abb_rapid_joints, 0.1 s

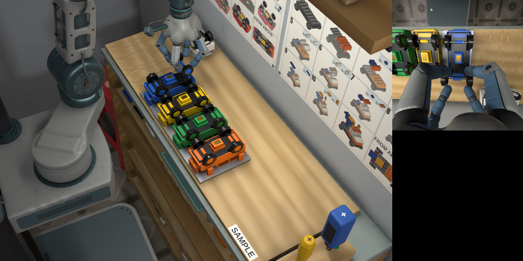R joints -54 44 2 118 5 61 -44, 460 171 146, -2 -4 -100, 64 76 -5, 48, tips 0 -32 157, 34 0 157, 0 35 157, -33 0 157. Torso joints 548. Base. Camera 51 -813 1135, 26 57 -78, 91 -42 0
MoveAbsJ [-53.7,43.5,2.1,118.1,4.8,61.4,-43.9], vmax, fine, tool0;
g_MoveTo 48.0;
Set_thumb [0.0,-32.4,156.6];
Set_index [34.3,0.0,156.9];
Set_middle [0.0,34.6,157.2];
Set_ring [-32.8,0.0,156.8];
Set_torso [547.9];
Set_base [0.0,0.0,0.0];

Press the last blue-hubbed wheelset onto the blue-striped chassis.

MoveAbsJ [-53.7,43.7,3.0,119.6,4.5,58.8,-43.6], vmax, fine, tool0;
g_MoveTo 33.0;
Set_thumb [0.0,-29.7,155.5];
Set_index [29.0,0.0,155.5];
Set_middle [0.0,28.9,155.5];
Set_ring [-28.6,0.0,155.5];
Set_base [0.1,0.0,0.0];
